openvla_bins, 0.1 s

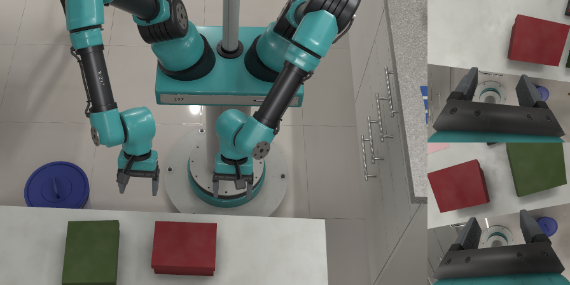R -196 117 1689, -3 85 53, -100 -6 5, 75. L 49 126 1684, -3 84 53, -100 -6 4, 74. Camera 2466, 0 -54 -84

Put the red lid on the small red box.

128 127 128 128 128 128 255 128 128 128 128 128 128 255
